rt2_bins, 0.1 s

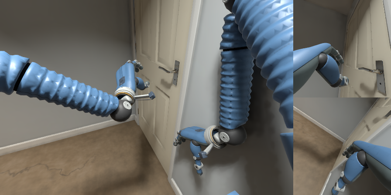R 431 -417 657, 0 0 -100, 100 0 0, 154, tips 26 -17 196, 37 167 199, 7 168 200, -22 168 194. L 751 -295 1010, 61 -71 -35, -65 -20 -73, 72, tips 27 -26 198, 37 -124 200, 7 -124 200, -22 -125 194. Head -23 29. Camera 102 -40 1268, 80 -34 -50, -40 -92 0

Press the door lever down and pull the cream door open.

0 128 128 128 128 128 128 0 128 128 128 128 128 128 128 128 128 128 128 128 128 113 128 120 120 127 136 128 128 128 128 128 128 128 128 128 128 128 128 128 128
